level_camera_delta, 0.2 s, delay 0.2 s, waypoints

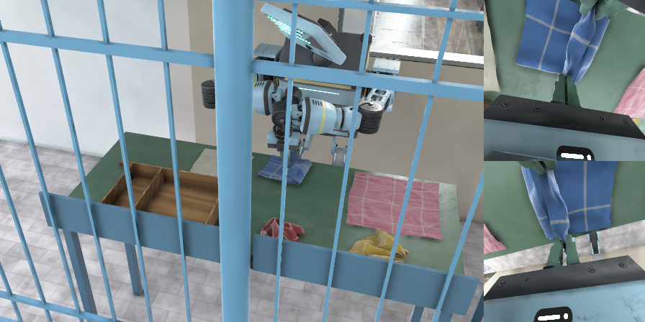R 210 1086 1640, 13 99 -4, -91 14 39, 8. L 164 1085 1538, 13 99 3, 95 -11 -30, 2. Base. Camera 1170, 0 58 82, 100 0 0

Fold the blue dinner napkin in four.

R477518508500500502499 L476517510500500500501 B500500500
